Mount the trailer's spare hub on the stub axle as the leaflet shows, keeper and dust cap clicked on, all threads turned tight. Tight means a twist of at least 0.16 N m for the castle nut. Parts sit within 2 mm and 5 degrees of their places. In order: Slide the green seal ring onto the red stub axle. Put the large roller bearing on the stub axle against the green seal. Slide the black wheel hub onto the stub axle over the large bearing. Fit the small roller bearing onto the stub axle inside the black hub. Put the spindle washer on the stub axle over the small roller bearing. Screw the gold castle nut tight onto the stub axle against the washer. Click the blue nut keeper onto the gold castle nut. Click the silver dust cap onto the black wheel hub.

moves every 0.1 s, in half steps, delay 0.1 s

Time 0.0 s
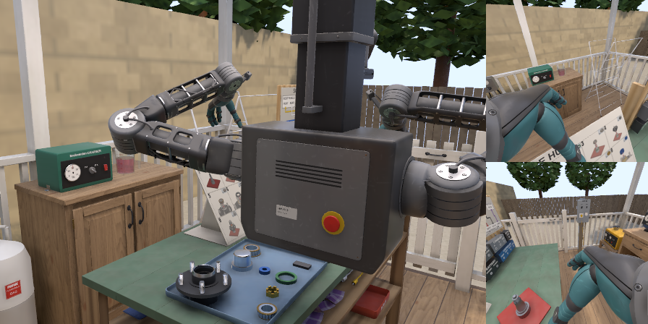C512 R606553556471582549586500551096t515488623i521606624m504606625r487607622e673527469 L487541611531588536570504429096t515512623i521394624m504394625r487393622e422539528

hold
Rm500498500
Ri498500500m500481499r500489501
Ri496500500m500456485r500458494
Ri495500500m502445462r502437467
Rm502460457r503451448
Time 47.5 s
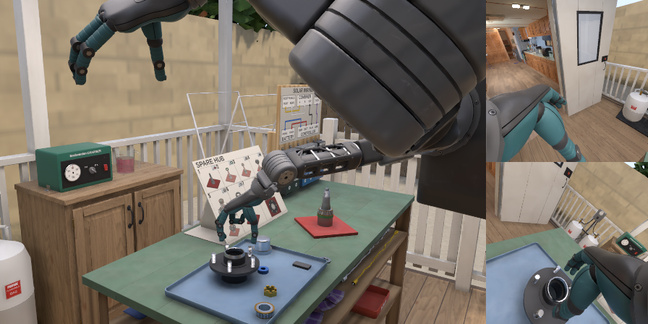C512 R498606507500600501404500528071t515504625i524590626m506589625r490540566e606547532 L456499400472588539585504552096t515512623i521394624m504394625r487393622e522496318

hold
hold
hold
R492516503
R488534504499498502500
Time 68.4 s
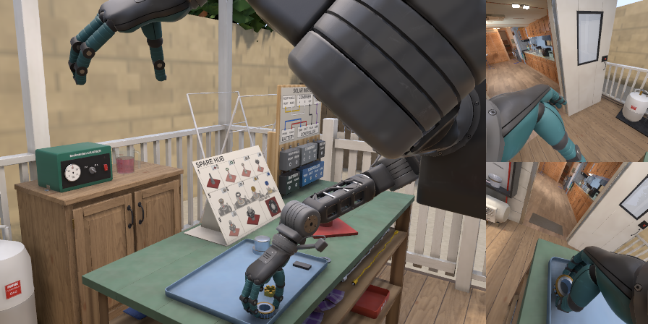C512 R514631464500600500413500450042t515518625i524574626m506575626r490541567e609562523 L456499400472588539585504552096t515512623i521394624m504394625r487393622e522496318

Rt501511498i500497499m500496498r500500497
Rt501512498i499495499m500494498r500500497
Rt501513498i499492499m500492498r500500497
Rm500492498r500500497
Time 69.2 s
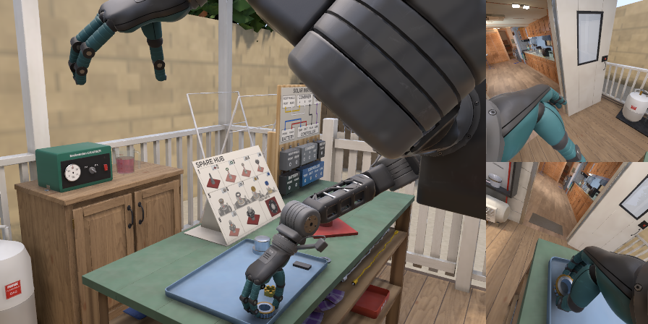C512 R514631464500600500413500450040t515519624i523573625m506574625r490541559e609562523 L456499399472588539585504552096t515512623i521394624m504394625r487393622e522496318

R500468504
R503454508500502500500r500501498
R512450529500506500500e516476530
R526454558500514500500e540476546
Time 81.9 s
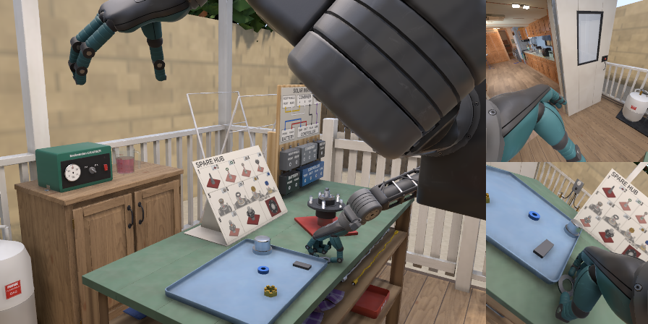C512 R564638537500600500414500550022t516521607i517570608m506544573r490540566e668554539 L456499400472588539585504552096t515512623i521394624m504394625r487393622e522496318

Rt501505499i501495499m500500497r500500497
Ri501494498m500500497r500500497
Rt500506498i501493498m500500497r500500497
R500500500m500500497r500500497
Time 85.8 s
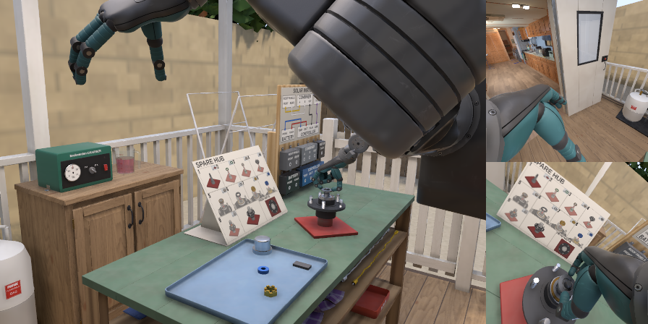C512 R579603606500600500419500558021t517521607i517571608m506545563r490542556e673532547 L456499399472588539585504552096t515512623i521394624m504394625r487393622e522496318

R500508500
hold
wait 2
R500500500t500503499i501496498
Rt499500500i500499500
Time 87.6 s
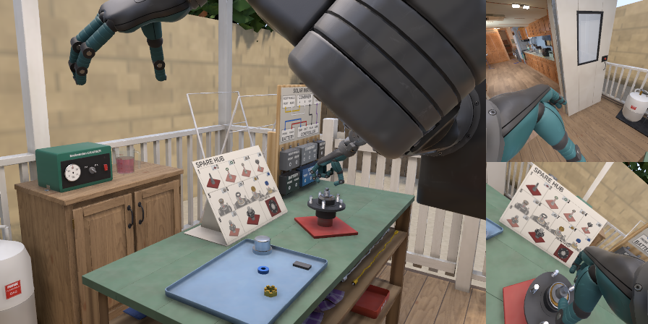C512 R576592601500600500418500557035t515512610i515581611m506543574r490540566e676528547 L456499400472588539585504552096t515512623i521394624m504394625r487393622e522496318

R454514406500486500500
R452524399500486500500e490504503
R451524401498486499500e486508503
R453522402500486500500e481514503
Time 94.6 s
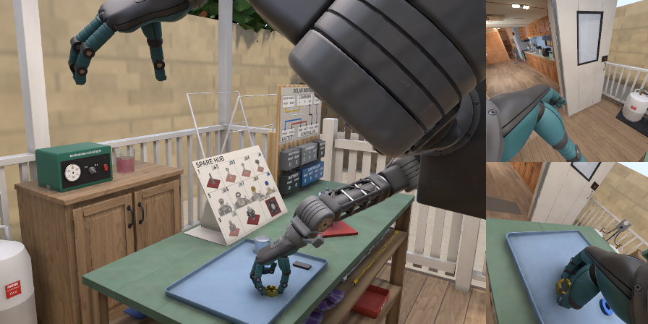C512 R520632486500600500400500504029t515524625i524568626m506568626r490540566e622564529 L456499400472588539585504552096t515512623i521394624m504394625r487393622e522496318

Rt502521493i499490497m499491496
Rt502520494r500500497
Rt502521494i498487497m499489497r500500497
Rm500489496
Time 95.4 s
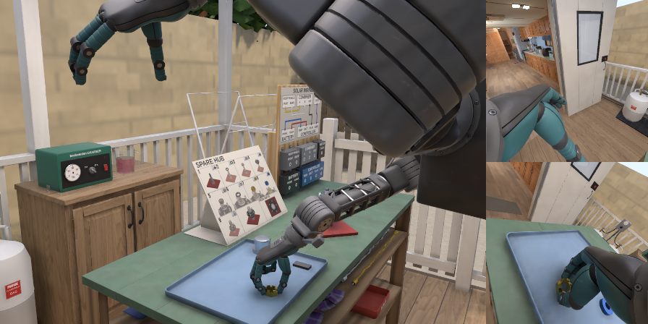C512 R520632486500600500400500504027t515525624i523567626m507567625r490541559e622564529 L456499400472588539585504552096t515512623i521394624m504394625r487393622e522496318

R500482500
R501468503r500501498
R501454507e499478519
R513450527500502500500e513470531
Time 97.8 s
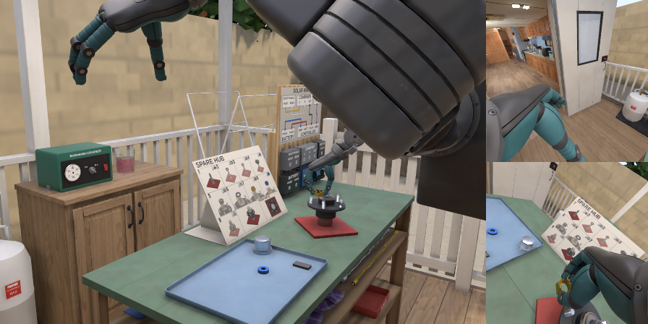C512 R569594586500600500404500530027t515525624i523567626m507567625r490542556e674528548 L456499399472588539585504552096t515512623i521394624m504394625r487393622e522497318

R549494599501508498500e500494500
R542500584500506500500e495494502
R530500564500504500500
R519502538
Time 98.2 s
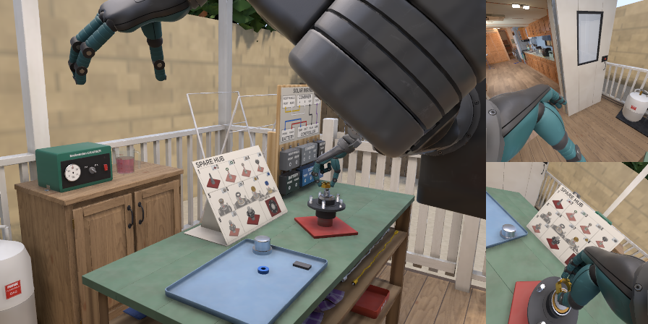C512 R578593604500600499406501534027t515525624i523567626m507567625r490542556e673527548 L456499400472588539585504552096t515512623i521394624m504394625r487393622e522496318

R507500516502502501500
hold
hold
hold
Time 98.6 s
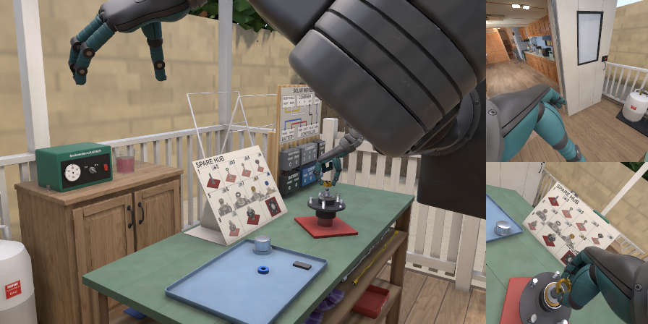C512 R579593606500600500406500535027t515525624i523567626m507567625r490542556e673527548 L456499399472588539585504552096t515512623i521394624m504394625r487393622e522496318

R500500500
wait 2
R500508500
R500516500
R498520499
R498518499
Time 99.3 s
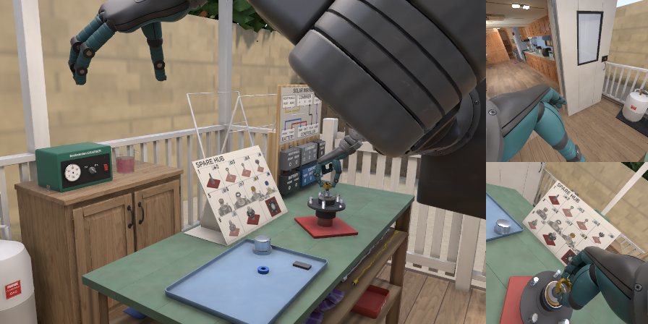C512 R579596606500600500406500535027t515525624i523567626m507567625r490542556e673528548 L456499399472588539585504552096t515512623i521394624m504394625r487393622e522496318

R500514500
R500510500
R500510500
R500510500
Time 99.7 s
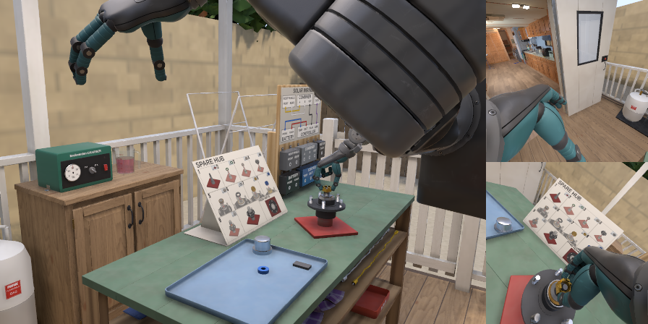C512 R578598606500600500406500535027t515525624i523567626m507567625r490542556e672529548 L456499400472588539585504552096t515512623i521394624m504394625r487393622e522496318

R502512501
R500510500
R500506500
R500504500498504499500
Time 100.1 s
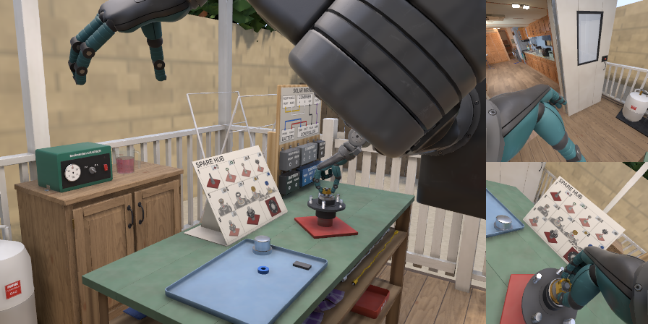C512 R578600606500600500406500535027t515525624i523567626m507567625r490542556e672530548 L456499400472588539585504552096t515512623i521394624m504394625r487393622e522496318

R500504500498522499500
R500504500501544498500
R503504499501562498500
R503504499501570498500
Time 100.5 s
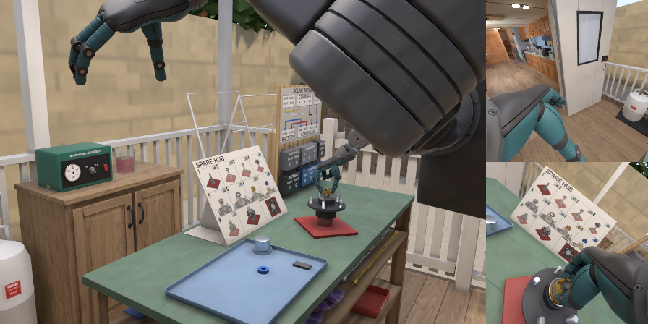C512 R578600606500600500418501558027t515525624i523566626m507567625r490542556e673529548 L456499400472588539585504552096t515512623i521394624m504394625r487393622e522496318

R502504501501574498500
R500504500501582498500
R501504498503592499500
R501504498503600499500
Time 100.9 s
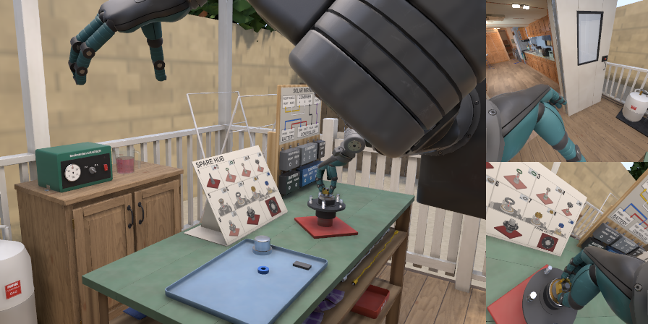C512 R578600606500600499462501593027t514525624i523566626m507567625r490542556e670531549 L456499400472588539585504552096t515512623i521394624m504394625r487393622e522496318

R501502498500604500500
R501502498500608500500
R501502498501608498500e403520506
R501502498501608498500t504522493i499488496m499490497r500501500
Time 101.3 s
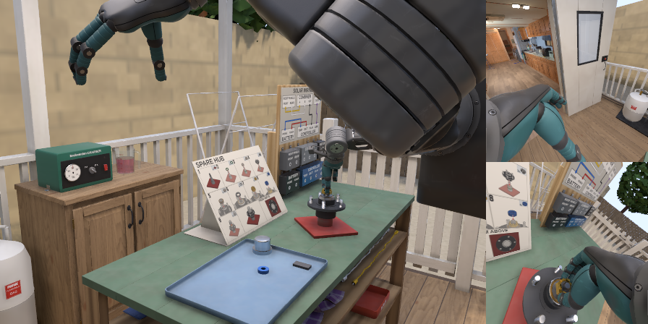C512 R578600606499600500535501594027t514525624i523566626m507567625r490542556e654536550 L456499400472588539585504552096t515512623i521394624m504394625r487393622e522496318

R499502497499604497500
R500502496499574497500
R498502495501534498500
R500502496501508498500
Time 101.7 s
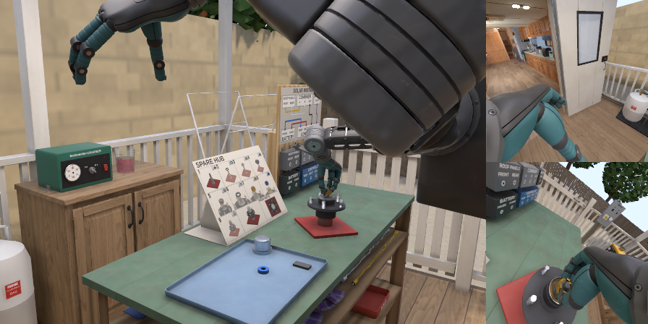C512 R579600606500600500576500564027t515526624i524567626m506568625r490543556e640539549 L456499400472588539585504552096t515512623i521394624m504394625r487393622e522496318

R499502497
hold
hold
R504508506500490500500t501513497i499492498m500494498
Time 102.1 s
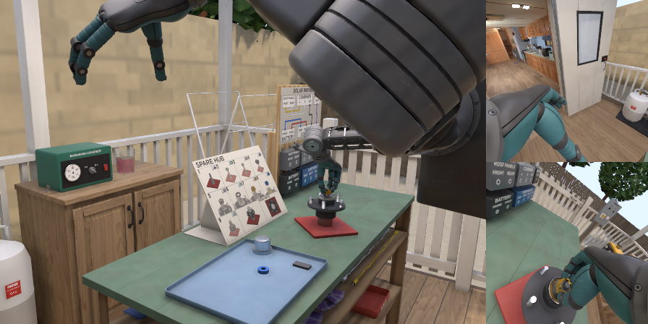C512 R579600606501600500577499564027t516526624i524567626m506568625r490543556e639539549 L456499400472588539585504552096t515512623i521394624m504394625r487393622e522496318

R509512514499482502500t500502500i500499500m500499500
R514512525500478500500t500499500i500502500m500502500
R515508532500478500500t501498499i500505500m500505500
R512502539501476498500t501497499i500511500m500509500r500499502
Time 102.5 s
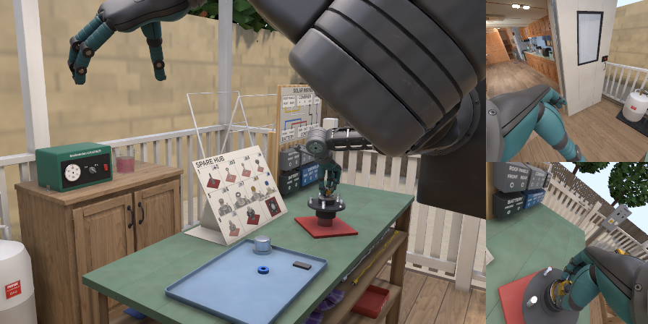C512 R579602609500600499566501575038t514515625i524568625m506569625r490543556e643538549 L456499399472588539585504552096t515512623i521394624m504394625r487393622e522496317

R511500543501476498500t501492499i500516500m500516500r500499505
R513502544503476499500t500495500m500513500r500497506
R516500541502476501500r500498506e519488506
R523500533500476500500t497503500r500499505
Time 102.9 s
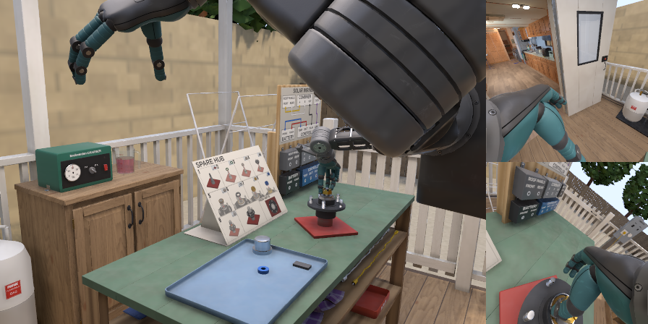C512 R580602617500600500553500585067t519502624i524584626m506584625r490540562e645537550 L456499399472588539585504552096t515512623i521394624m504394625r487393622e522496318

R530500523500476500500t495506500
R533502509501476498500t493507500r500500502
R531504493501476498500t489505500
R520506476500474500500t488500499
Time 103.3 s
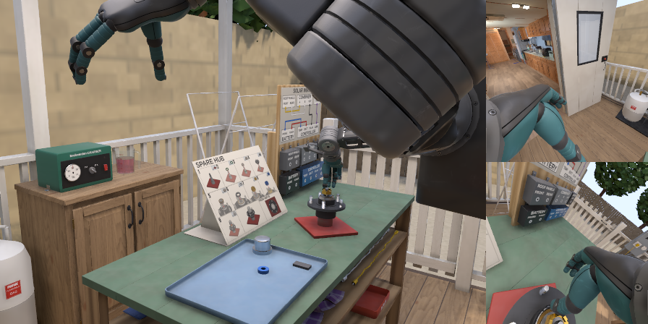C512 R585601620501600500539500592056t518514624i524584625m506585625r490540566e653536550 L456499400472588539585504552096t515512623i521394624m504394625r487393622e522496318

R506504468499474502500t491496499
R492502467500474500500t496494500
R480500470500476500500t500493500
R467500480502476501500t502495500
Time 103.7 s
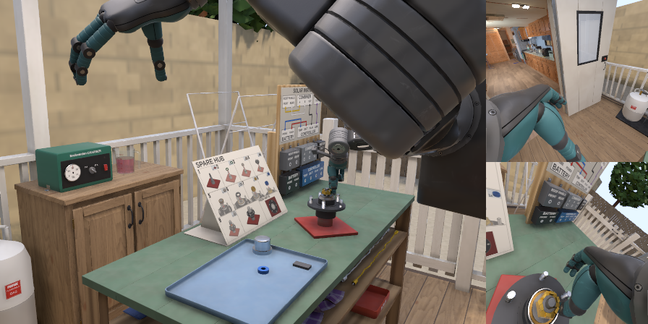C512 R585602613501600499522500598060t509510624i524584625m506585625r490540566e660535550 L456499399472588539585504552096t515512623i521394624m504394625r487393622e522496318

R463500491500476500500t504497500
R457500500500476500500t506498501
R456500513499476502500t509500501
R465498527501478503500t511504501e479494504
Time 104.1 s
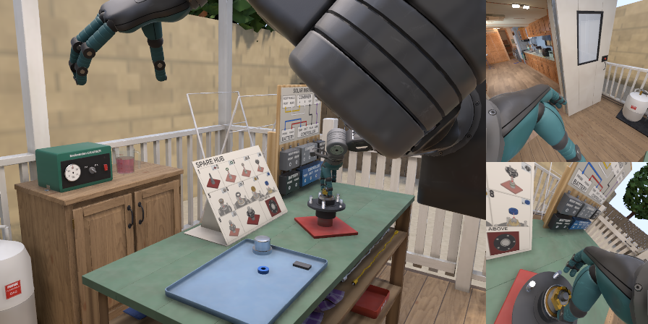C512 R577603612501600499504501600069t509501623i524584625m506585625r490540566e657536550 L456499399472588539585504552096t515512623i521394624m504394625r487393622e522496318

R477496536502478501500t510508501
R493496538502478501500t505510501
R507498535500478500500t500510501
R519500527500476500500t497509500
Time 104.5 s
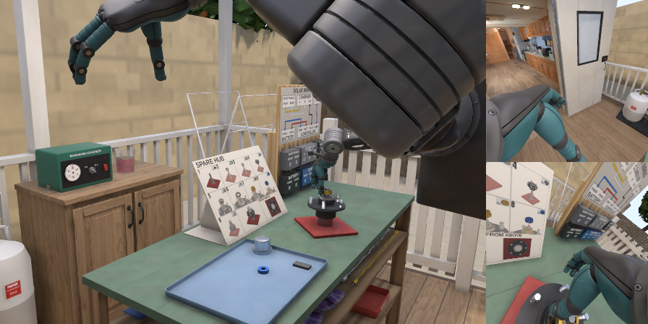C512 R574602619500600499488501599062t522507625i524584625m506585625r490540566e655535550 L456499399472588539585504552096t515512623i521394624m504394625r487393622e522496318

R525500519500476500500t494506500
R532502502500476500500t492502500
R529504488500476500500t492498500
R521504474500476500500t493494500
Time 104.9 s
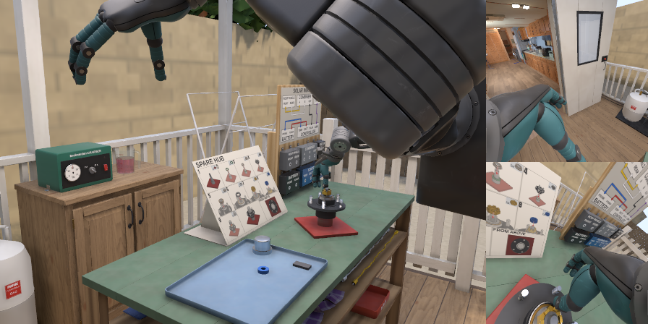C512 R578602620500600500472500596052t516518625i524584625m506585625r490540566e661534550 L456499400472588539585504552096t515512623i521394624m504394625r487393622e522496318

R508506464500476500500t496491500
R492504460500476500500t499490500
R480504464500476500500t502490499
R468502472499476502500t505492500
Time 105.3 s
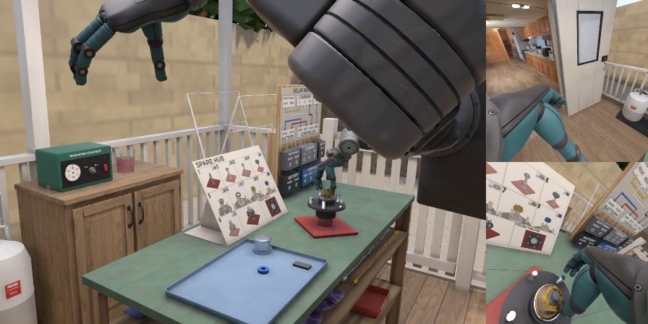C512 R578603613501600500456500590061t508509624i524584625m506585625r490540566e667533549 L456499400472588539585504552096t515512623i521394624m504394625r487393622e522496318

R459500479499476502500t507496500
R455498495499478502500t509500501
R456498508499478502500t509505501
R465496523499476502500t506508500
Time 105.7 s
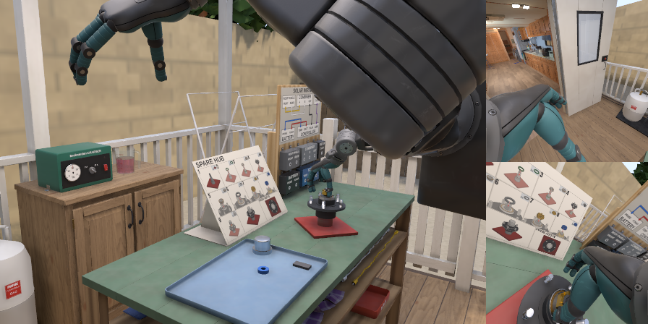C512 R570603611500600499441501581070t517499624i524584625m506585625r490540566e663534549 L456499399472588539585504552096t515512623i521394624m504394625r487393622e522496318

R479496530500476500500t502510500e469492507
R494498532502478501500t499510500e479494504
R507498531502478501500t495508500
R522500520500476500500t493505500
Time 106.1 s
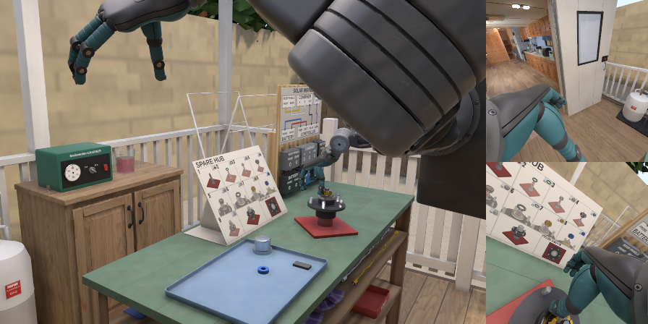C512 R567602616500600500429500570058t522511624i524584625m506585625r490540566e658533550 L456499399472588539585504552096t515512623i521394624m504394625r487393622e522496318

R530502510500474500500t492501500
R534504496500476500500t492497500
R533504483500476500500t494493501
R523504468498476499500t497491501
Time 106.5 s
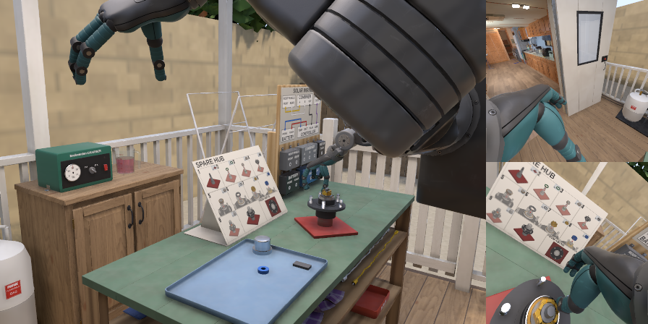C512 R572602616500600500418500557053t511517624i524584625m506585625r490540566e662533550 L456499400472588539585504552096t515512623i521394624m504394625r487393622e522496318

R514504460498476499500t501490501
R498504456500476500500t504491500
R487504458500478500500t507494500
R485502472498486499500t509498500
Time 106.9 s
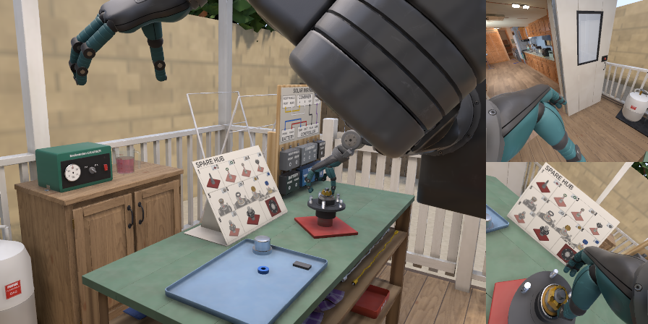C512 R574603608501600501409500542067t508503624i524584625m506585625r490540566e666533549 L456499400472588539585504552096t515512623i521394624m504394625r487393622e522496318

Rt509503501
R496498499499500502500t507506501
Rt505507501
Rt504508500
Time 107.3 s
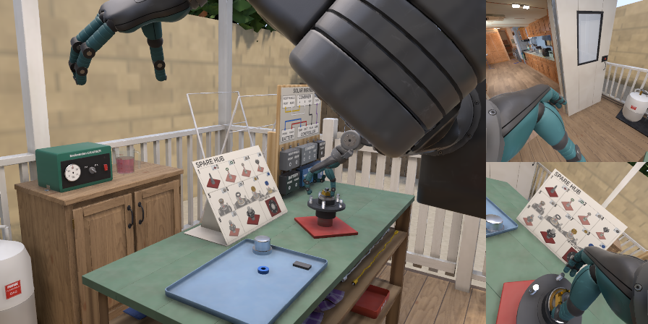C512 R573603607500600500408500540067t517502624i524584625m506585625r490540566e666534549 L456499399472588539585504552096t515512623i521394624m504394625r487393622e522496318

R495498502t502509500
R486498498t501509500
R473498498t499509500
R466498504t498510500
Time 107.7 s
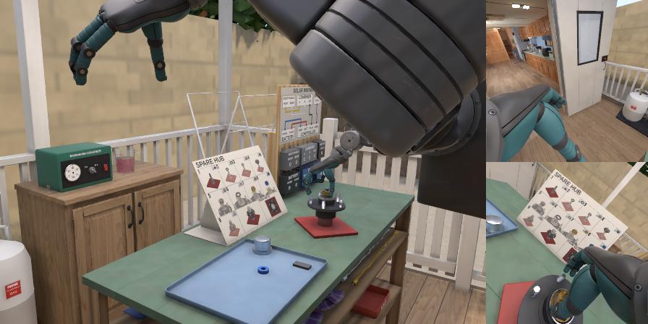C512 R570603606500600500408500540065t519504624i524584625m506585625r490540566e665534549 L456499399472588539585504552096t515512623i521394624m504394625r487393622e522496318

R466498514t497511500
R474496526t495509500
R487498533t494506500
R501498535t494502500
